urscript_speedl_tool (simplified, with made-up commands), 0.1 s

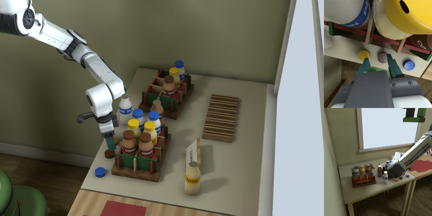R -201 1174 1254, 12 99 2, 23 0 -97, 52. Base. Camera 2029, 0 63 78, 100 0 0

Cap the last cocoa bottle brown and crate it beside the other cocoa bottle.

speedl(in_tool([-0.026, 0.047, 0.046, -0.02, 0.05, 0.17]), a=5)
rq_move(115)
set_base([0.000, 0.000, 0.00])
